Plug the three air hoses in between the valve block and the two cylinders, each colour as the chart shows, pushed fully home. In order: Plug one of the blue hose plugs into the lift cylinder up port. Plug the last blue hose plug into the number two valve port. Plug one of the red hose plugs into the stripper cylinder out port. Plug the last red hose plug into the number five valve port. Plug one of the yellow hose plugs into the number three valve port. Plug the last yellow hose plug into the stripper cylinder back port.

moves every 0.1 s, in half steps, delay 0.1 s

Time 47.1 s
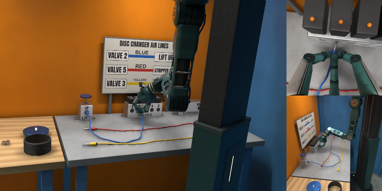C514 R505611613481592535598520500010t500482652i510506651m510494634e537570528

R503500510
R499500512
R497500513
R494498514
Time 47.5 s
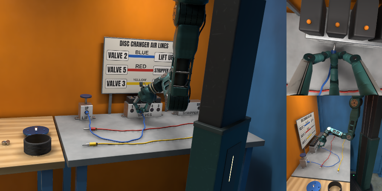C514 R505612615481592535598520500010t500482652i509505651m510494634e537570530

R495498516t500505501i505503503
Rt500508501i508505504
R496500513t500512500i511506505
Rt500512498i509505504
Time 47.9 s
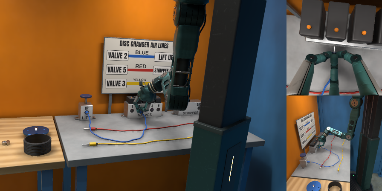C514 R504611616481592535598521500011t500488654i516509654m510494634e537570531

Rt500508497i504502502
Rt500494499i503502498
R504504504t500489498i500500497
Rt500489498
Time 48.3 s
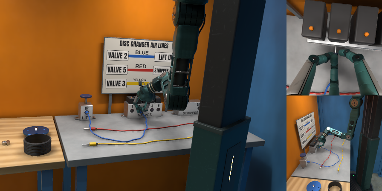C514 R504611617481592535598520500016t500485653i520511654m510494634e537570531

Rt500489497i499499499
Rt500491500
Rt500497501
Rt500502502
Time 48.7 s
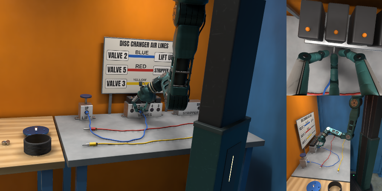C514 R504611617481592535598520500023t500474651i519511653m510494634e537570531

hold
hold
Rt500501500
Rt500501500
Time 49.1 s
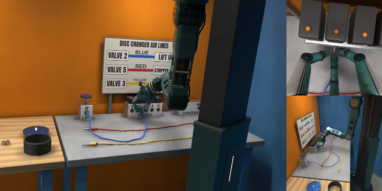C514 R504611617481592535598520500020t500478652i519511653m510494634e537570531

hold
hold
R505504484
R511506468
R513508464
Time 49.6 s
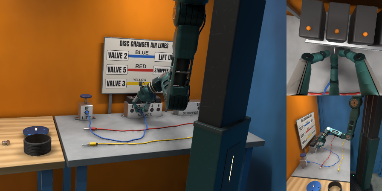C514 R505612615481592535598520500020t500478652i519511653m510494634e537570528

R511504472
R505504484
R501502493
hold
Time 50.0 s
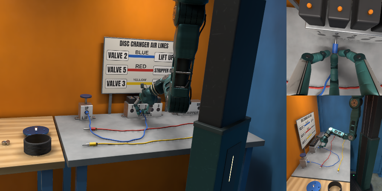C514 R507613610481592535598520500020t500478652i519511653m510494634e538570524

R500500500
hold
hold
Rt500512500i490494499
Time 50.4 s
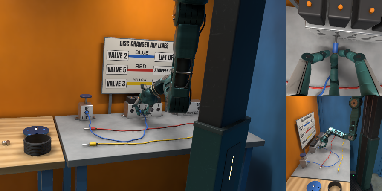C514 R507613610481592535598520500020t500478652i519511653m510494634e538570524

hold
hold
Ri494497500
Rt500506498i492495498
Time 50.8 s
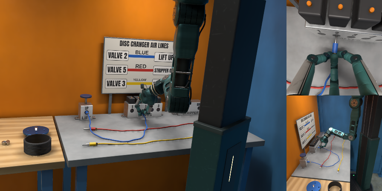C514 R507613610481592535598520500009t500487653i512507653m510494634e538570524

Rt500508497i489494496
Rt500510496i487492494
Rt500512495i485491492
R500500500t500513493i485491490
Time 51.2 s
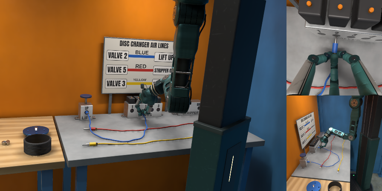C514 R507613610481592535598520500007t500488654i511506654m510494634e538570524

Rt500514492i486492491
hold
hold
R499500503
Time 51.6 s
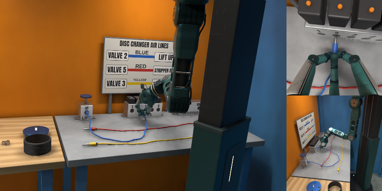C514 R507613610481592535598520500006t500489653i511506654m510494634e538570524

R498500505
R496498506
R496496509t500501499i498499498
R496496509i497498497
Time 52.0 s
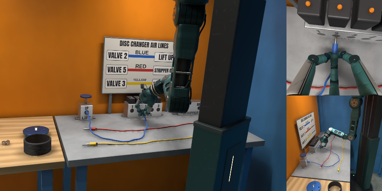C514 R507613610481592535598520499006t500489653i510506654m510494634e538570525

R496496511t500502499i495497496
R496496511t500505498i493496495
R496496511t500507498i491495495
R496496511t500509497i490494495
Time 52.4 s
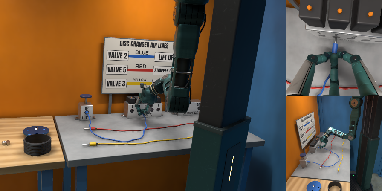C514 R506612611481592535598520499007t500488653i510506652m510494634e538570526

R496496513
R495498516
R494500519
R492500520
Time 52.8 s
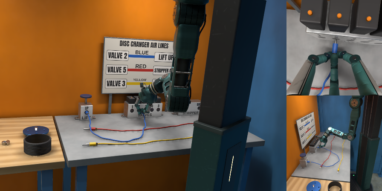C514 R506612612481592534598520499007t500488654i510506653m510494634e538570527

R491498522
R491496527t500503498i498499500
R489498532t500504497i497498500
R487498536t500506496i496498500
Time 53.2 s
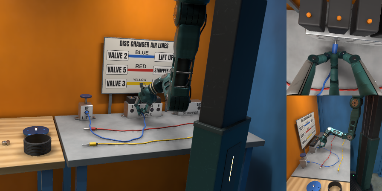C514 R506612613481592534598520499007t500487654i509505652m510494634e537570529

R486498534t500509494
R488496526t500512494i496498499
R491496518t500514493i496498498
R495498512
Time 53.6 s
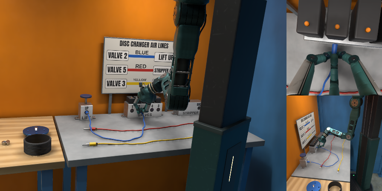C514 R505612615481592534598520499007t500487653i509505653m510494634e537570531

R497498504
R501500497
R503500492
R503500492t500502500i498499499
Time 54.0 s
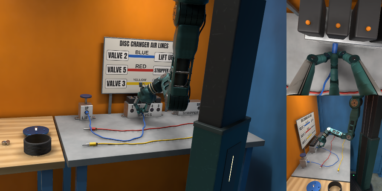C514 R505612615481592535598520499007t500488652i511506653m510494634e537570529

R503500492t500503500i496498497
Rt500504500i493496496
Rt500506499i491495494
Rt500507498i489494494
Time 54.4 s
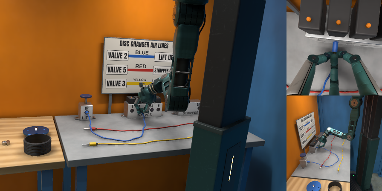C514 R505612614481592535598520500007t500488654i511506653m510494634e537570528

Rt500508496i487493493
R501500497t500493499i500500497
Rt500490497i508505499
Rt500490497
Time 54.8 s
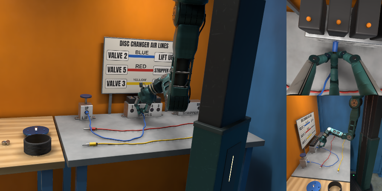C514 R505612614481592535598520500008t500486653i511506652m510494634e537570528

Rt500487499i511506500
Rt500494501i505503501
Rt500499502i501501501
Rt500503501
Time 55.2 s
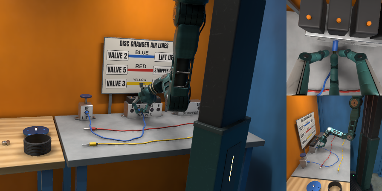C514 R505612613481592535598520500024t500474652i521512652m510494634e537570528

Rt500503500i498499500
Rt500502500
hold
hold
R508482494500502500500
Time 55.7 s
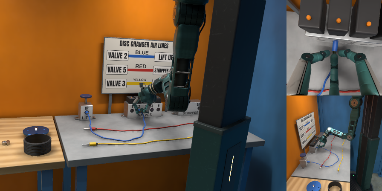C514 R505612614481592535598520500020t500478653i519511652m510494634e537570528

R522464486500506500500
R549466491502520499500
R571482498502532499500
R583494505502540499500
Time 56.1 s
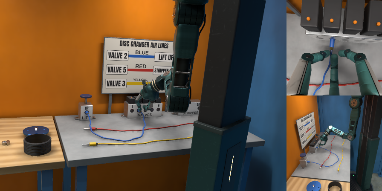C514 R512607612485591537597520491020t500478653i519511652m510494634e538570524

R585498509502540499500
R583502510502540499500
R583502510502540499500
R583502510502540499500
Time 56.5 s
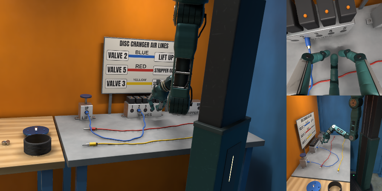C514 R530607614495591541591521464020t500478653i519511652m510494634e538570520

R584502511501540497500
R582500512501540497500
R582500512501540497500
R584502511501540497500
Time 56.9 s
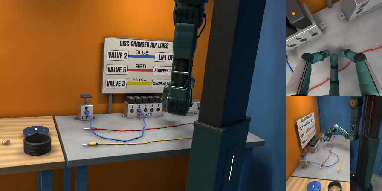C514 R547607616508591541578521440020t500478653i519511652m510494634e538570520

R584502511501540497500
R582500512501540497500
R582500512501540497500
R583500514501540497500
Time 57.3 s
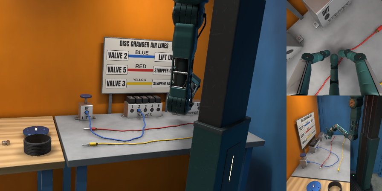C514 R564607619520590538558520421020t500478653i519511652m510494634e540570524

R585500513501542497500
R585500513503542496500
R583500514501540497500
R583500514501540497500
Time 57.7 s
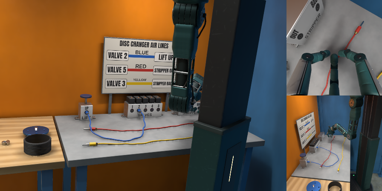C514 R582607621531590531533521408020t500478653i519511652m510494634e543570530

R586500515501540497500
R586502515501540497500
R583500514501538497500
R569502512501532497500
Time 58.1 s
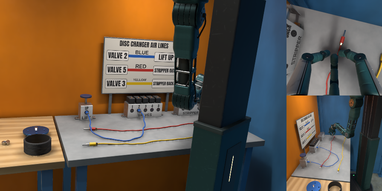C514 R600608624539590521506521402020t500478653i519511652m510494634e548568538

R554506509499524498500
R535510507499518498500
R521514503
R510512502499506498500
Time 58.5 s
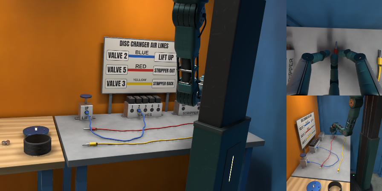C514 R610609626543589514490520403020t500478653i519511652m510494634e552566544

R504508500
R501502502
hold
hold
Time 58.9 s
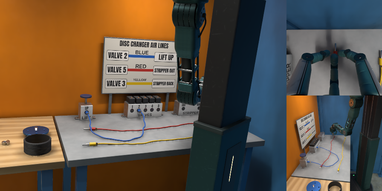C514 R611611626544589513489520403020t500478653i519511652m510494634e552566544

hold
R495524494503504501500
R489546488503506501500
R489550488
R495536494500502500500
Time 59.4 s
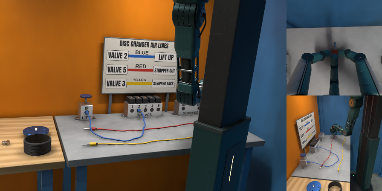C514 R610616625543589513486521403020t500478653i519511652m510494634e551566542

R498522501
R501514502
R501508502
hold
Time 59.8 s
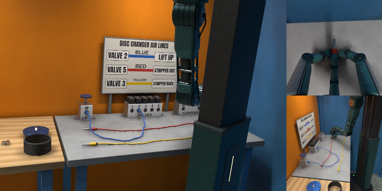C514 R610621625543589513486521403020t500478653i519511652m510494634e551566543

hold
hold
Rt500508500i493496500
hold
hold
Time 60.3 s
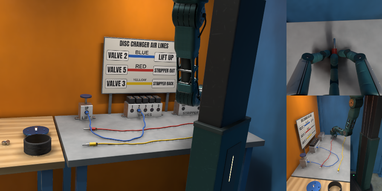C514 R610621624543589513486521403016t500482653i516509653m510494634e551566543

Rt500504499
Rt500506498i495497499
Rt500507497i493496498
Rt500508497i492495497
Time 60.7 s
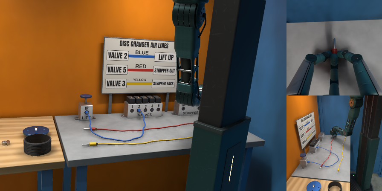C514 R610621625544589513486521403012t500485653i514508654m510494634e551566543

Rt500508496i490494496
Rt500509496i489494494
Rt500509495i488493493
hold
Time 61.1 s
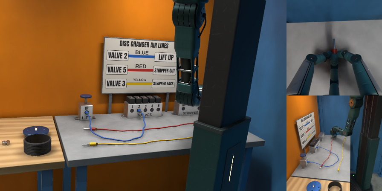C514 R610621624544589513486521403011t500486653i514508654m510494634e551566543

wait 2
R500500500
R500498500
hold
R500496500
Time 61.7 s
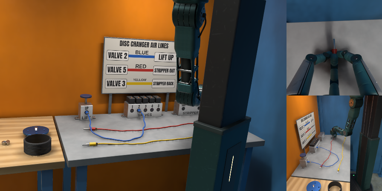C514 R610621624543589513486521403011t500486652i513508653m510494634e551566543

R500494500
R500492500
R500490500
R500484500
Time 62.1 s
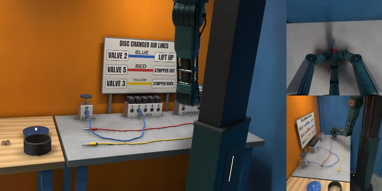C514 R610620624543589513486521403011t500486652i513508653m510494634e551566542

R500480500499498498500
R502476499499494498500
R502476499500490500500
R505482497498482501500
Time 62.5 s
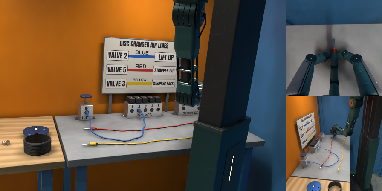C514 R610615624543589514489521403011t500486652i513508653m510494634e551567542

R506490499497476499500
R509494500496468497500
R509494500496464497500
R511492499496460497500
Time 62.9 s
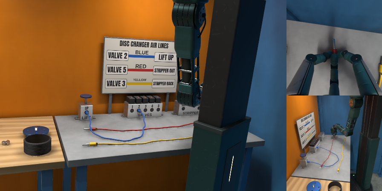C514 R612613624541589521510518402011t500486652i513508653m510494634e552567541

R513492498497460499500
R513492498497460499500
R513494500496460497500
R512494501498462496500
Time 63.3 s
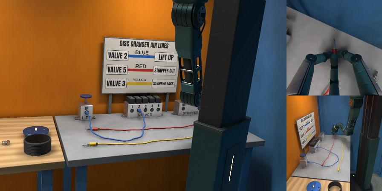C514 R614612624535589530537516409011t500486652i513508653m510494634e557565541

R512494501498462496500
R511494499498460496500
R513494500496460497500
R513494500496460497500
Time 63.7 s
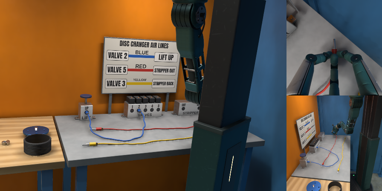C514 R616611625528588537561513422011t500486652i513508653m510494634e563563544

R513492500498462496500
R513494500498462496500
R512494501498460496500
R513492503498460496500
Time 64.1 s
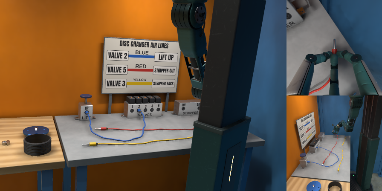C514 R618609625519588543581511442011t500486652i513508653m510494634e571559547

R513492503500460496500
R514494502500462496500
R514494502501462497500
R513494503499462498500
